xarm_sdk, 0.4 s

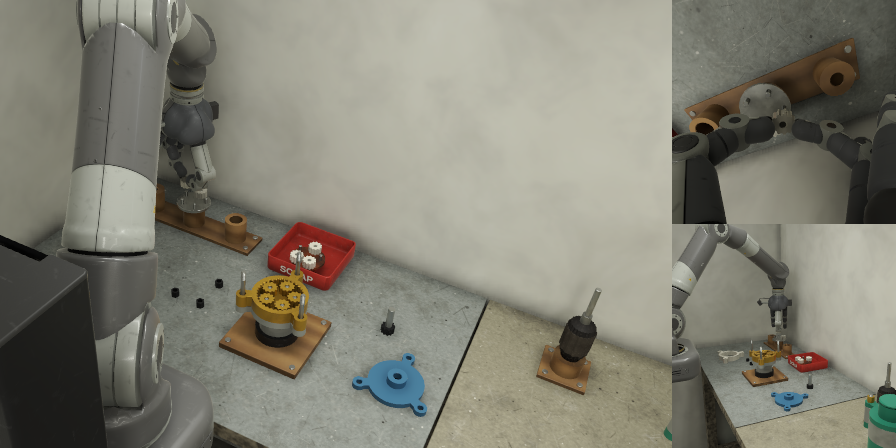R 598 255 97, 1 2 -100, 43 90 2, 16, tips 0 -21 158, 30 107 171, 0 18 160, -30 95 176. Camera -376 -415 853, 77 28 -58, 41 -90 11
arm.set_servo_cartesian([597.6, 255.1, 97.0, 179.0, -0.1, 154.8])
arm.set_gripper_position(88)
arm.move_thumb(0.0, -21.2, 157.9)
arm.move_index(30.3, 106.7, 171.2)
arm.move_middle(0.0, 17.8, 160.0)
arm.move_ring(-30.3, 94.9, 176.0)

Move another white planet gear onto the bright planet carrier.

arm.set_servo_cartesian([598.0, 256.7, 91.9, 178.6, -0.2, 154.9])
arm.set_gripper_position(3)
arm.move_thumb(0.0, -16.0, 155.1)
arm.move_index(30.3, 108.0, 170.5)
arm.move_middle(0.0, 10.6, 156.4)
arm.move_ring(-30.3, 94.4, 176.2)
